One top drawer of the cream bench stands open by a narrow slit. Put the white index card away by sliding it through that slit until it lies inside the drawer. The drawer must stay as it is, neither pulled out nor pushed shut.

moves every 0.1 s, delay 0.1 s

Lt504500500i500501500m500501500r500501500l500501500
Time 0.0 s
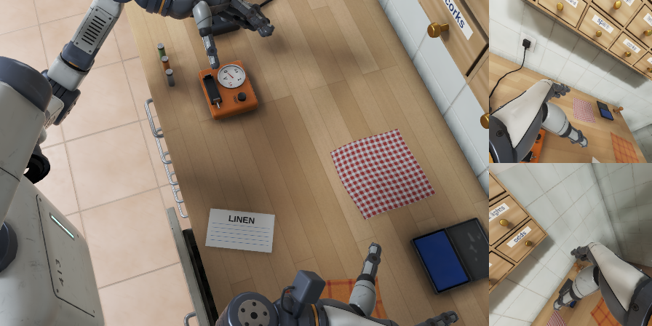C566 R549663279567536565568505427096t515488623i521606624m504606625r487607622l472604602e492633203 L497684388557542430422499437096t515512623i521394624m504394625r487393622l472396602e409709376

Lt518491501i501500500m500514501r500510502l500509505
Lt518481502i501514503m500516501r499516503l497513506
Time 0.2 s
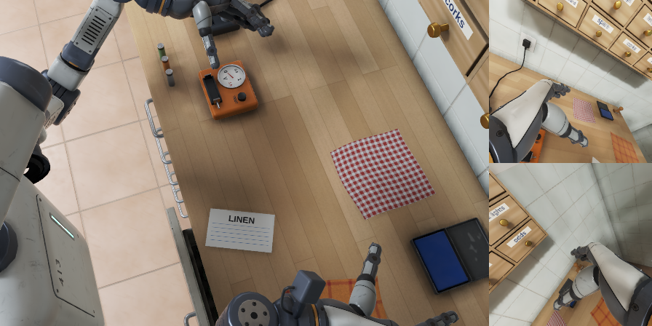C566 R549663279567536565568505427096t515488623i521606624m504606625r487607622l472604602e492633203 L497684388557542430422499437096t518512623i521395624m504395625r487394622l472397603e409709376

Lt514467502i501516503m500516500r498516502l498513506
Lt508469500i500516503m500515499r499516501l498505502
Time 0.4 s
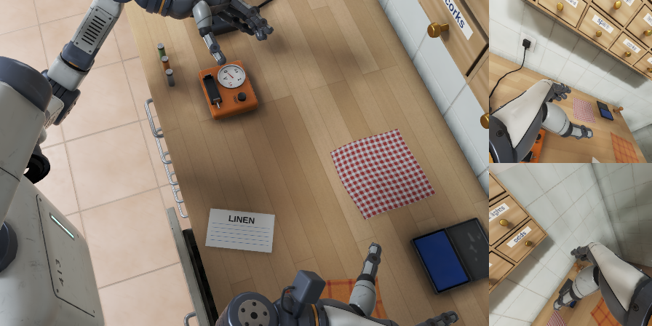C566 R549663279567536565568505427096t515488623i521606624m504606625r487607622l472604602e492633203 L497684388557542430422499437079t532499625i522403626m504408626r487405624l470407608e409709376

Lt506476498i499516501m500513499r500515500l498498499
Lt506488497i499516500m500512499r501515499
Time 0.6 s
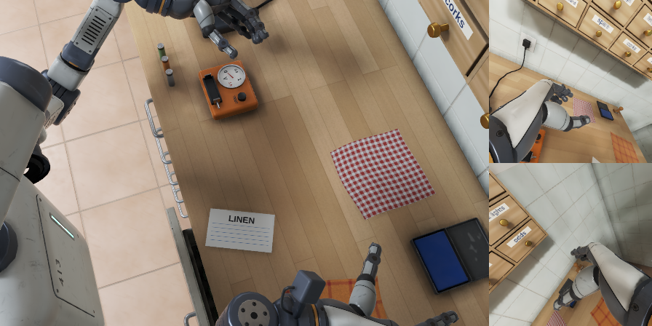C566 R549663279567536565568505427096t515488623i521606624m504606625r487607622l472604602e492633203 L497684388557542430422499437048t536478625i522412628m504417626r486415624l470411609e409709376

Lt507495498m500507500r501513498
Lt508498498i500508499r501510498l499496499
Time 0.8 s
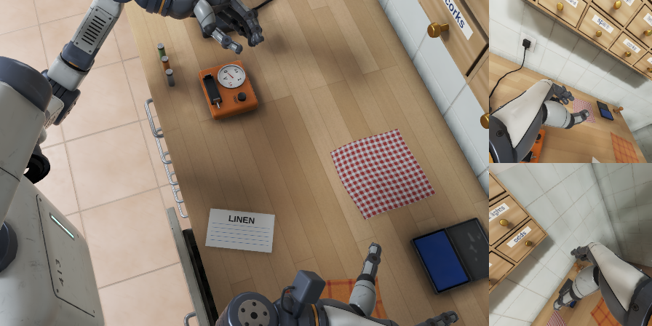C566 R549663279567536565568505427096t515488623i521606624m504606625r487607622l472604602e492633203 L497684388557542430422499437032t540470623i521424628m504424625r487425624l469411609e409709376

Lt508499498i500505499
Lt508499497i500504498
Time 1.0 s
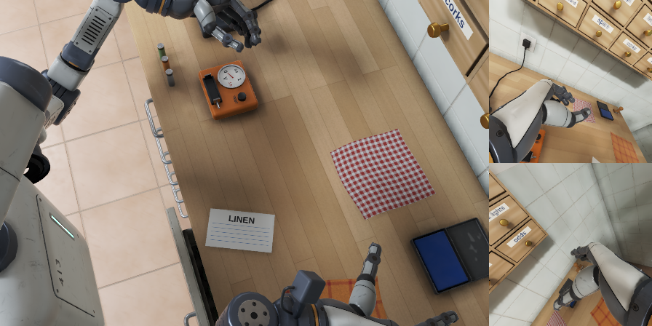C566 R549663279567536565568505427096t515488623i521606624m504606625r487607622l472604602e492633203 L497684388557542430422499437028t546470622i521428627m504426625r487431622l469410609e409709376

Lt508500497i500504498l500499500
Lt508500497
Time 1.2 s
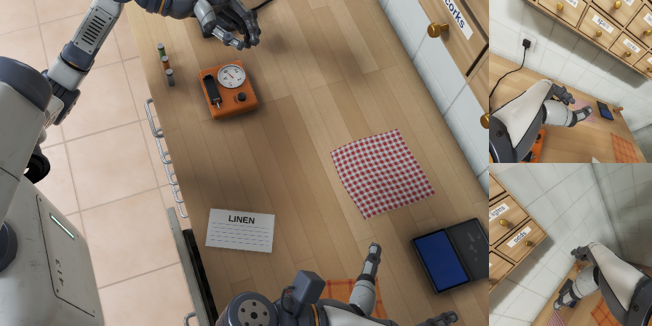C566 R549663279567536565568505427096t515488623i521606624m504606625r487607622l472604602e492633203 L497684388557542430422499437026t551469621i521431626m504426625r487432622l468408609e409709376

Lt508500497
R500498500 L500498500t508499497l500502500
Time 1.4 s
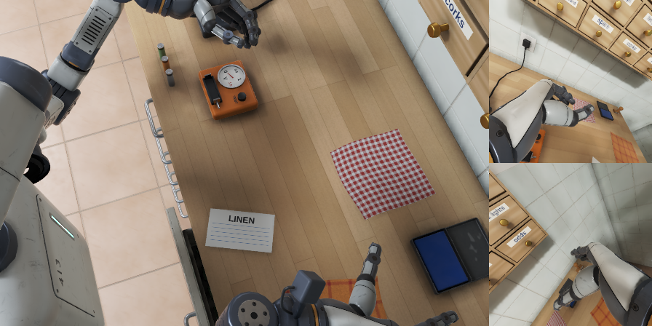C566 R549663279567536565568505427096t515488623i521606624m504606625r487607622l472604602e492633203 L497684388557542430422499437025t557469618i521433625m504426625r487432622l469408609e409709376

R500491500e500491500 L500491500t508499497e500491500
R500483500e500482500 L500483500t508499496l501503501e500482500
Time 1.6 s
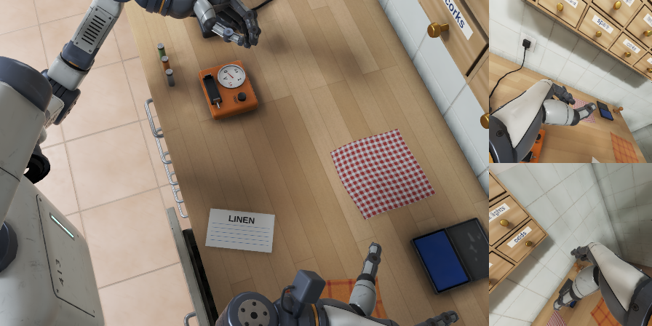C566 R549662279567537565568505427096t515488623i521606624m504606625r487607622l472604602e491633203 L497683388557542429423499437024t561469617i521433625m504426625r487432622l469410609e409709376

R500476500e500477500 L500476500t508499496l502506501e500477501
R500474500e499477499 L500474500t507498496l502505501e501476503
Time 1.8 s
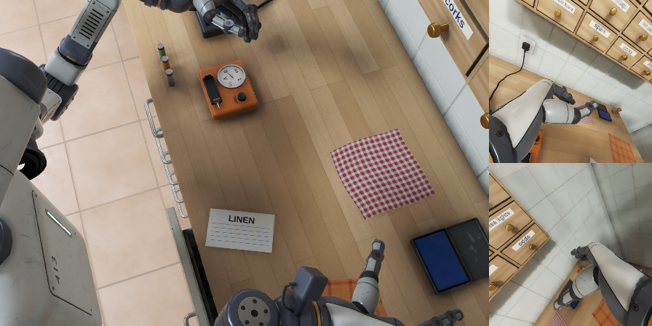C566 R549657279567536565568505427096t515488623i521606624m504606625r487607622l472604602e491629203 L497678388557542430422499437024t566468614i521433625m504426625r487432622l469411609e409705376

R500474500e499478499 L500475500t507498496e501477502
R500479500e500480500 L500479500t507498495l501503500e500480500
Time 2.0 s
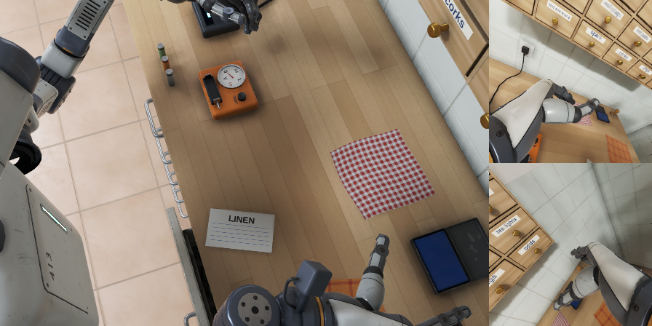C566 R549651279567537565568505427096t515488623i521606624m504606625r487607622l472604602e491624203 L497672388557542430422499437023t571467612i521433625m504426625r487432622l471416610e409700377

R500481500e500480500 L500480500t507498495e500480499
R500481500e500479500 L500481500t507498495l501503500e500480499
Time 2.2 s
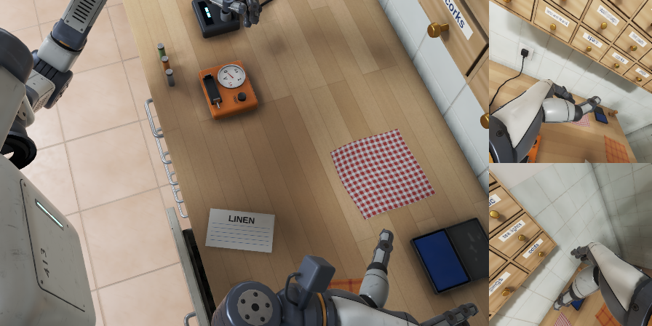C566 R549647279567537565568505427096t515488623i521606624m504606625r487607622l472604602e491620203 L497668388557542430422499437021t575465609i521433625m504426625r487432622l471417610e409695377

R500484500e501481501 L500485500t507498495l501503500e499482497
R500492500e502488501 L500493500t506498495l501503500e498489497
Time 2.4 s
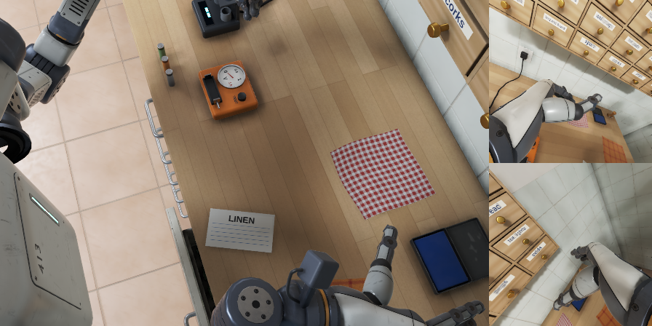C566 R549642279567537565568505427096t515488623i521606624m504606625r487607622l472604602e491613203 L497663388557542429422499437020t581464605i521433625m504426625r487432622l472420610e409689377

Lt506498494l500503499
L500500500t506498494l500503499
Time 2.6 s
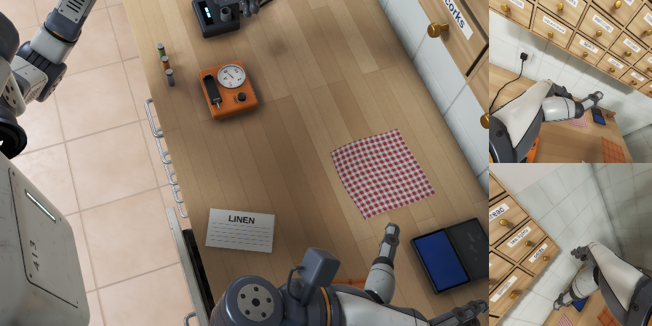C566 R549642279567537565568505427096t515488623i521606624m504606625r487607622l472604602e491612203 L497663388557542430422499437019t584463602i521433625m504426625r487432622l472421610e409688376

Lt506498494
Lt506497494
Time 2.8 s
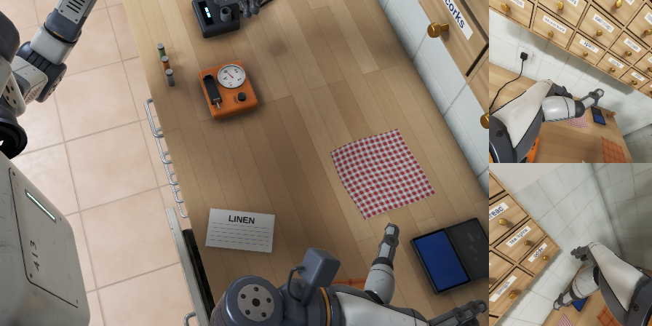C566 R549642279567537565568505427096t515488623i521606624m504606625r487607622l472604602e492612203 L497663388557542430422499437017t588462598i521433625m504426625r487432622l472423609e409688376

L500500499t505497494
L501505494503501499500t506497493
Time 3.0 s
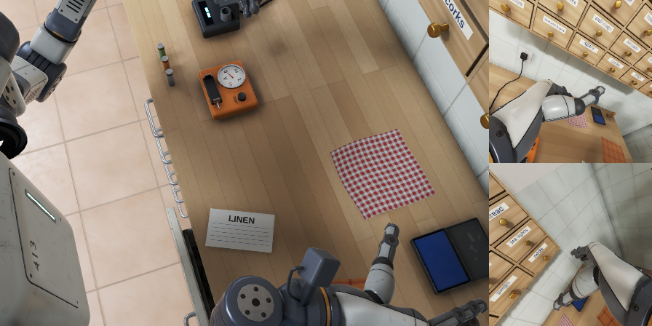C566 R549642279567537565568505427096t515488623i521606624m504606625r487607622l472604602e492612203 L497663388557542430422499437016t592460594i521433625m504426625r487432622l473423609e409688376

L502512487506502498500t507495490
L504522477510503497500
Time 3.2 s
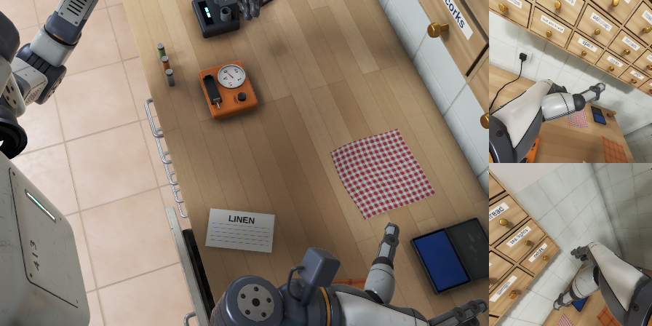C566 R549642279567537565568505427096t515488623i521606624m504606625r487607622l472604602e492612203 L497665386557544430422502438014t596458590i521433625m504426625r487432622l472424609e409689376

L505529469514504496500l501500500
L505533465517504495500
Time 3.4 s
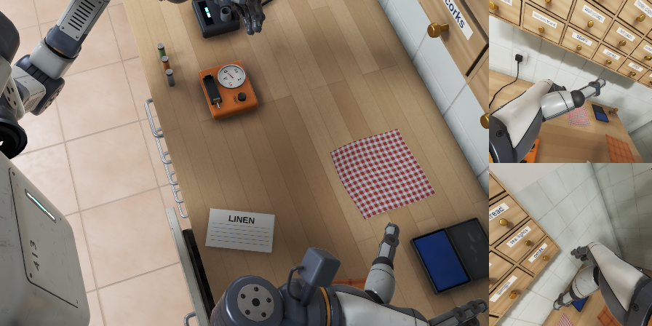C566 R549642279567536565568505427096t515488623i521606624m504606625r487607622l472604602e491612203 L498670381556548433420509440011t599455584i521433625m504426625r487432622l472424609e407691372

L505535463518505495500
L505536462518505495500l501500500
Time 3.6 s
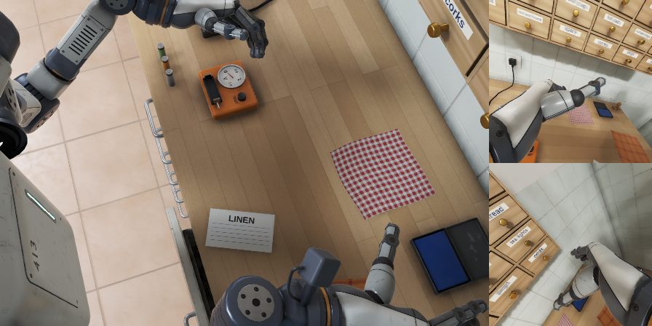C566 R549642279567536565568505427096t515488623i521606624m504606625r487607622l472604602e492612203 L499678373556555438419519444010t600454583i521433625m504426625r487432622l473424609e405695365

L506536461518505494500
L506536461517505494500
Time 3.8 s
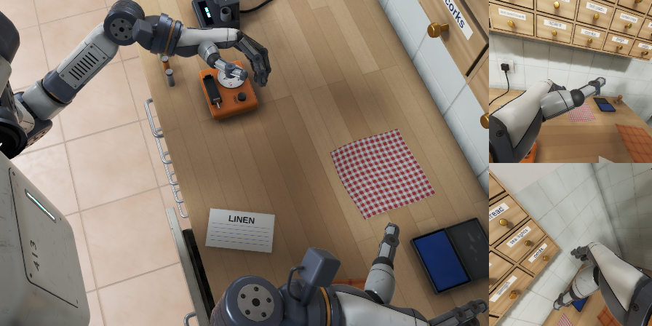C566 R549642279567537565568505427096t515488623i521606624m504606625r487607622l472604602e492612203 L500686365556561444418530451010t600454583i521433625m504426625r487432622l473424609e402698358

L505536462517505495500
L505537462518505495500e488503469
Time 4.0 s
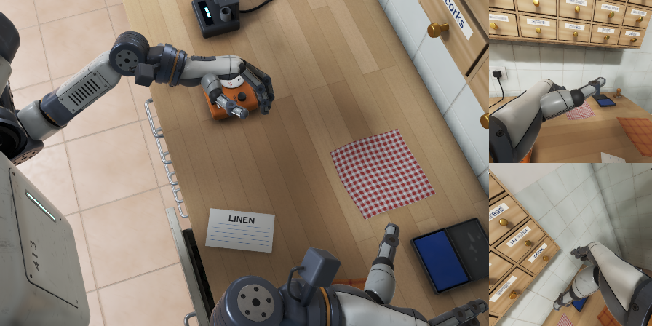C566 R549642279567537565568505427096t515488623i521606624m504606625r487607622l472604602e492612203 L501695357556566450418539459010t600454583i521433625m504426625r487432622l473424609e398700350

L506536462518505495500e488500476
L506537462518505495500e486497489
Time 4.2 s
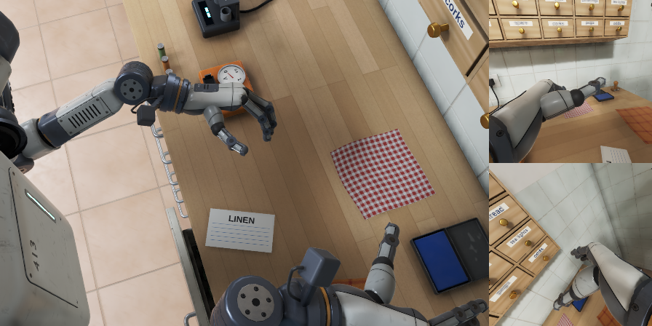C566 R549642279567536565568505427096t515488623i521606624m504606625r487607622l472604602e492612203 L503703349557570457418547468010t600454583i521433625m504426625r487432622l473424609e396701344

L505538461518505495500e488497492
L505538461518505495500
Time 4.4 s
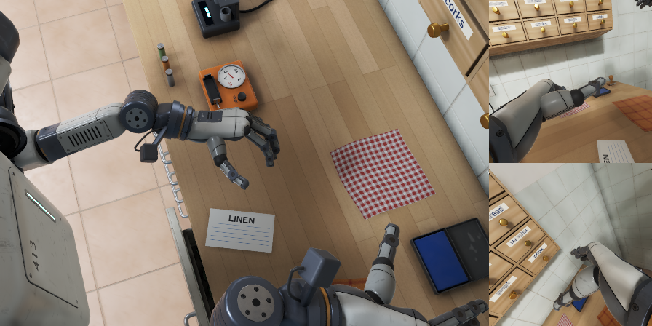C566 R549642279567537565568505427096t515488623i521606624m504606625r487607622l472604602e492612203 L504711341558574465418554478010t600454583i521433625m504426625r487432622l473424609e393700341

L505537461517505495500e498500497
L505535464516505495500e502501501
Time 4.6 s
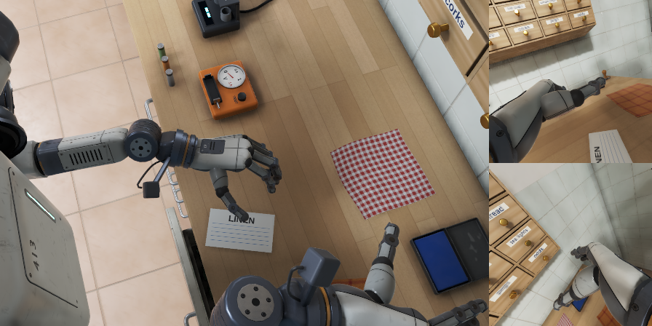C566 R549642279567537565568505427096t515488623i521606624m504606625r487607622l472604602e492612203 L505720332560576473420559489010t600454583i521433625m504426625r487432622l473424609e391700338

L504533467516505496500e505502498
L503525474512503497500
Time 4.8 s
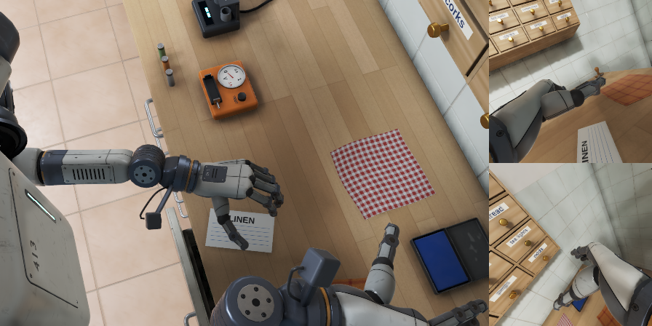C566 R549642279567537565568505427096t515488623i521606624m504606625r487607622l472604602e492612203 L506728325561576480422562499010t600454583i521433625m504426625r487432622l473424609e391700338

L502517482508502497500
L502508491
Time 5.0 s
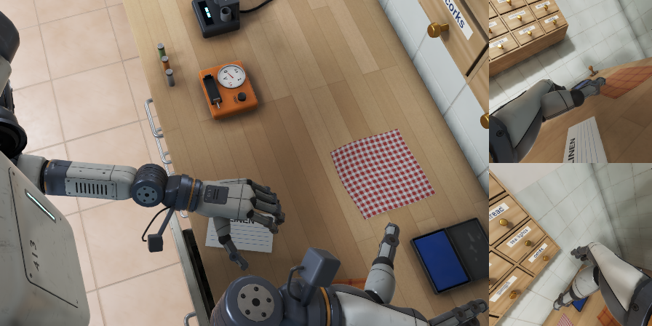C566 R549642279567536565568505427096t515488623i521606624m504606625r487607622l472604602e492612203 L507732320563577485423564506010t600454583i521433625m504426625r487432622l473424609e393701337

L501503497501501500500
L500500500
